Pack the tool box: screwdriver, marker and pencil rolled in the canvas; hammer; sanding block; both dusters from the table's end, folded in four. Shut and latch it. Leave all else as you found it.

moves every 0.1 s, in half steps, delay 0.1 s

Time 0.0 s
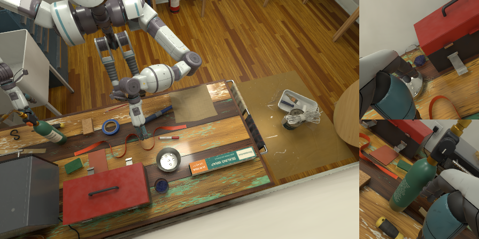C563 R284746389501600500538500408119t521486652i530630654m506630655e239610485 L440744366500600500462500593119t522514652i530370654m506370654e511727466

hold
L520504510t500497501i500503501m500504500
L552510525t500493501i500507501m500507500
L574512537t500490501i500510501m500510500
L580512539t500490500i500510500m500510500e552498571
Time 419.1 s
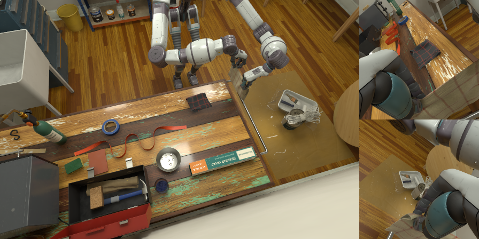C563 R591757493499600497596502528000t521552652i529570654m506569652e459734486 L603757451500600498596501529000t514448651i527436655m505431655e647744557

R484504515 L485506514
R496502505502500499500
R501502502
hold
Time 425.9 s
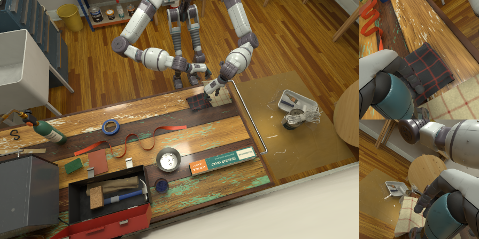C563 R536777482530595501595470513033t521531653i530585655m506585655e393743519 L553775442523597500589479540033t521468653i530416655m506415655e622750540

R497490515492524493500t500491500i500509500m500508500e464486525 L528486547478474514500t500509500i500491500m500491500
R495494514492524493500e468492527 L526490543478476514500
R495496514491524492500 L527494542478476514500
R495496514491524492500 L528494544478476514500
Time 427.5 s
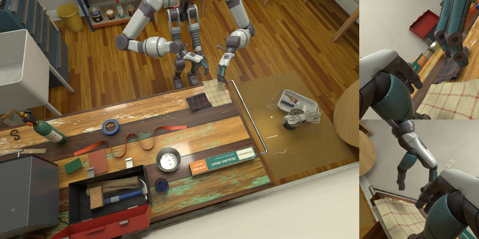C563 R536776491542580456570441460056t521520653i530596655m506596655e388773561 L569773478499584446537551578056t521480653i530404655m506404655e634787617

R507526510492518483500 L492532546479484511500
R510526510492520483500 L492532546479484511500
R509526508491520482500 L491532544480484513500
R509526508491520482500 L491532544480484513500
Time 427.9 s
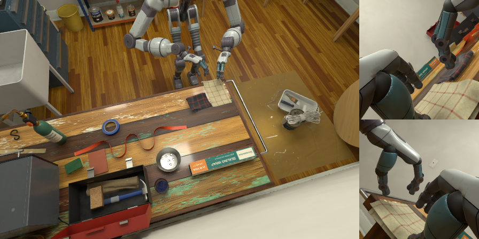C563 R537780493545571446555430454056t521520653i530596655m506596655e400788586 L568779488498574433522566572056t521480653i530404655m506403655e618796641

R509526508492520483500 L491532544480484513500
R510526510492520483500 L491534544480484513500
R510526510492518483500 L493534543480482513500
R509526508492518483500 L493534543480482513500
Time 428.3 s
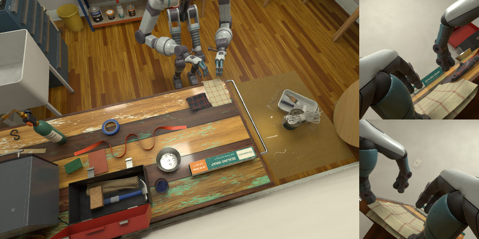C563 R539785494546562436539422452056t521520653i530596655m506596655e419797614 L566784497499563422507577563056t521480653i530404655m506403655e591800664

R508524507492518483500 L492532542481484512500
R506516505494512489500 L495522526489490509500
hold
L500504497
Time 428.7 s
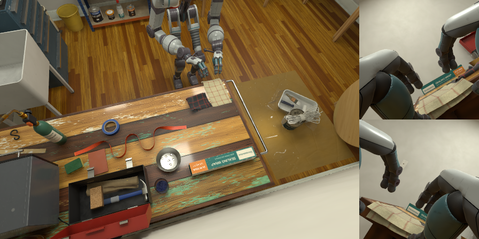C563 R540788495545555430528417452056t521520653i530596655m506596655e436799631 L566788503501556417497583556056t521480653i530404655m506403655e572798675

hold
hold
hold
hold
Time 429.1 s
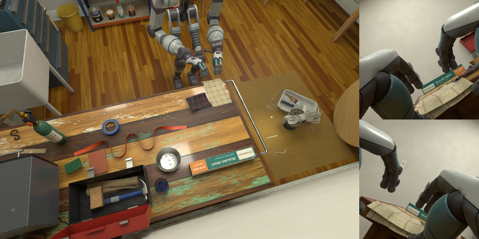C563 R540788495545556430528417452056t521520653i530596655m506596655e436799631 L566788503501556417497583556056t521480653i530404655m506403655e572798675

R498500501
hold
R501500502
hold
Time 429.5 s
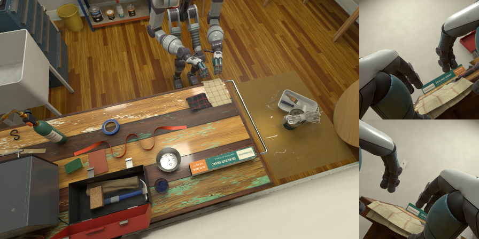C563 R540788495545556430529417452056t521520653i530596655m506596655e436799632 L566788503501556417497583556056t521480653i530404655m506403655e572798675

hold
R500508493t501497500i500502500m500503500 L496508491t500503500i500497500m500498500
R502516486t501494500i500506500m500506500 L489516483t500506500i500494500m500494500
R502520483 L487520480
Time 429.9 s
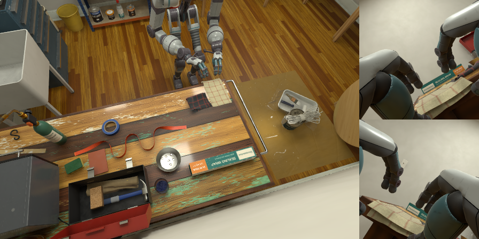C563 R540790494545556430529417452061t521517653i530599655m505599655e436799631 L565790501501556417497583556061t521483653i530401655m506401655e570799673

R504520482 L489520479
R506524475 L498524474
R510526470t500499500 L507526470
R510518470 L510520467
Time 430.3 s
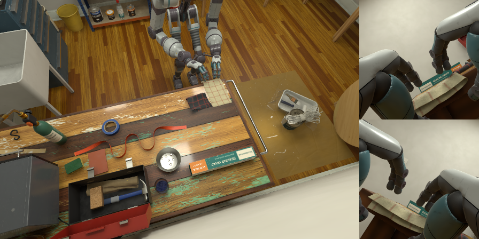C563 R542795488545556430528417452067t522514653i530602655m505602655e439801627 L564795495501556417497583556067t521486653i530398655m506398655e569801668

R510506470 L510508470
R508500471 L508500471
R508498474t500502500i500499500m500498500 L508498474t500497500i500501500m500502500
R503492485t500501500i500501500m500499500 L506490485i500500499m500501500
